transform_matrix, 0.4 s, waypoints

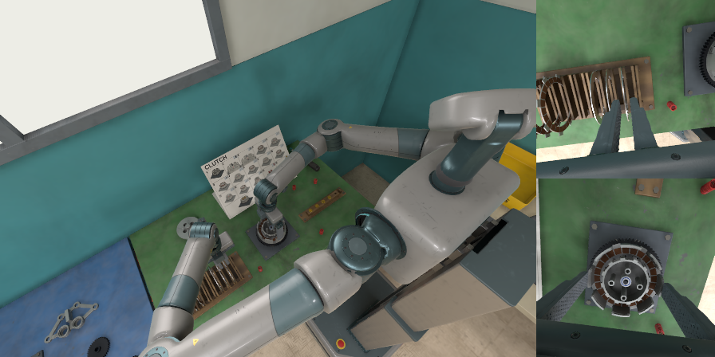R 427 246 94, 0 0 -100, -100 1 0, 122. L 389 492 140, 0 0 -100, 0 -100 0, 16. Base. Camera -1 473 1065, 53 -30 -80, -57 -82 -8
right matrix: -0.012 -1.000 -0.001 0.427 -1.000 0.012 0.002 0.246 -0.002 0.001 -1.000 0.094; gripper: 0.122
left matrix: 1.000 -0.003 0.001 0.389 -0.003 -1.000 -0.004 0.492 0.001 0.004 -1.000 0.140; gripper: 0.016
base: 0.000 0.000 0.000

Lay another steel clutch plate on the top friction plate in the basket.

right matrix: -0.012 -1.000 0.001 0.427 -1.000 0.012 -0.005 0.247 0.005 -0.001 -1.000 0.095
left matrix: 1.000 -0.003 0.001 0.388 -0.003 -1.000 -0.004 0.493 0.001 0.004 -1.000 0.120
base: 0.000 0.000 -0.001
